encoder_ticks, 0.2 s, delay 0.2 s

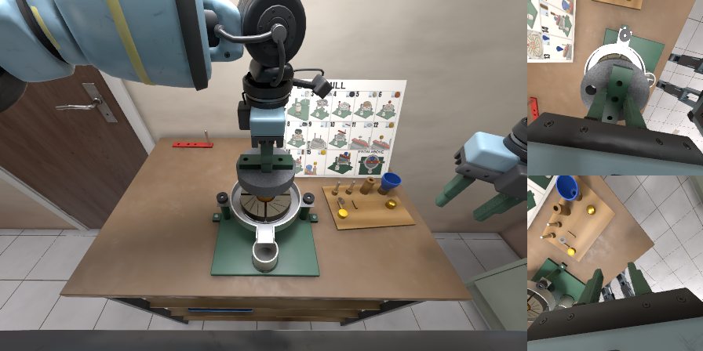R joints 139 75 -96 127 -74 101 85, 368 -344 202, 0 -1 -100, -53 -85 1, 44. L joints 139 11 -98 90 -65 87 -14, 458 -6 227, 0 0 -100, -100 0 0, 30. Torso joints 428. Base. Head 0 47. Camera 183 0 477, 68 0 -73, 0 -100 0
3626,2901,961,3493,1202,3195,3014,44,3633,2176,932,3075,1303,3039,1893,30,428,0,0,2048,2048,2582

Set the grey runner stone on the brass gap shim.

3626,2902,961,3494,1202,3195,3014,44,3626,2176,928,3082,1296,3031,1898,22,428,0,0,2048,2047,2580
